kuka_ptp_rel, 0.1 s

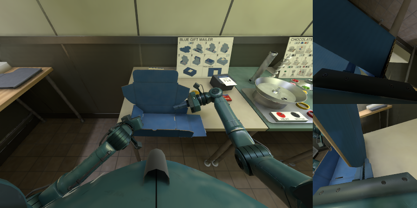R joints 35 17 -14 65 88 -89 100, 532 -107 60, -1 92 -40, 100 0 -4, 2. L joints 8 24 -42 123 -14 -72 68, 458 111 49, 82 -6 -57, -14 94 -31, 39. Torso joints 406. Base. Head 0 46. Camera 109 0 516, 70 0 -72, 0 -100 0

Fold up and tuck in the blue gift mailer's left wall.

R: GRIP(0.0)
L: PTP_REL {A1 1.97, A2 -0.23, A3 0.21, A4 -0.81, A5 3.25, A6 -2.73, A7 -2.60}
L: GRIP(31.4)
